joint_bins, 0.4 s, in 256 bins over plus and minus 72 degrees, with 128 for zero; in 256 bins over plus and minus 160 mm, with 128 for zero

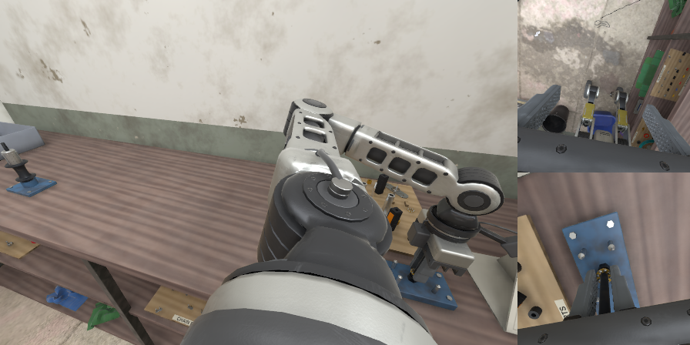R joints 101 80 92 121 95 78 -17, -189 -432 50, 0 0 -100, 8 100 0, 18. L joints 137 21 -114 75 -48 98 -132, 452 108 357, 0 0 -100, 0 -100 0, 110. Torso joints 409. Base. Head -74 32. Camera 64 -86 455, 23 -82 -52, -96 -27 0

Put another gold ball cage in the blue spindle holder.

128 128 128 128 128 128 128 78 128 128 128 128 128 128 128 255 128 128 128 128 128 128
